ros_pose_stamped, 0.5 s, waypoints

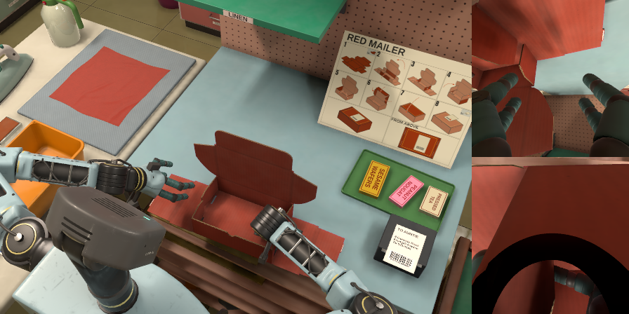R 486 -107 823, 40 3 -92, -6 100 0, 0, tips 19 -6 107, 19 7 107, -19 6 107, -19 -7 107. L 452 192 931, 66 -28 -69, 35 94 -4, 81, tips 18 48 132, 19 -48 131, -19 -49 132, -19 48 131. Base. Camera -118 -341 2011, 52 31 -79, 48 -88 -3
right_pose: {position: {x: 0.4864, y: -0.1069, z: 0.8229}, orientation: {x: -0.028, y: 0.979, z: 0.008, w: 0.204}}
right_gripper: {position: 0.0000}
right_thumb: {thumb_x: 0.0185, thumb_y: -0.0058, thumb_z: 0.1069}
right_index: {index_x: 0.0186, index_y: 0.0069, index_z: 0.1067}
right_middle: {middle_x: -0.0186, middle_y: 0.0059, middle_z: 0.1071}
right_ring: {ring_x: -0.0186, ring_y: -0.0071, ring_z: 0.1072}
left_pose: {position: {x: 0.4519, y: 0.1918, z: 0.9308}, orientation: {x: 0.157, y: 0.907, z: -0.087, w: 0.381}}
left_gripper: {position: 0.0806}
left_thumb: {thumb_x: 0.0184, thumb_y: 0.0485, thumb_z: 0.1317}
left_index: {index_x: 0.0186, index_y: -0.0483, index_z: 0.1313}
left_middle: {middle_x: -0.0186, middle_y: -0.0489, middle_z: 0.1315}
left_ring: {ring_x: -0.0186, ring_y: 0.0482, ring_z: 0.1313}
base: {forward: 0.0000, left: 0.0000, turn_left: 0.000}

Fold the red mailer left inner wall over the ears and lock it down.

right_pose: {position: {x: 0.4872, y: -0.1063, z: 0.8156}, orientation: {x: -0.028, y: 0.978, z: 0.007, w: 0.209}}
right_gripper: {position: 0.0002}
right_thumb: {thumb_x: 0.0185, thumb_y: 0.0045, thumb_z: 0.0996}
right_index: {index_x: 0.0186, index_y: -0.0078, index_z: 0.0948}
right_middle: {middle_x: -0.0186, middle_y: -0.0073, middle_z: 0.0948}
right_ring: {ring_x: -0.0186, ring_y: 0.0069, ring_z: 0.0950}
left_pose: {position: {x: 0.4171, y: 0.3002, z: 0.8897}, orientation: {x: 0.126, y: 0.893, z: -0.062, w: 0.429}}
left_gripper: {position: 0.0594}
left_thumb: {thumb_x: 0.0184, thumb_y: 0.0380, thumb_z: 0.1243}
left_index: {index_x: 0.0186, index_y: -0.0361, index_z: 0.1223}
left_middle: {middle_x: -0.0186, middle_y: -0.0367, middle_z: 0.1232}
left_ring: {ring_x: -0.0186, ring_y: 0.0360, ring_z: 0.1223}
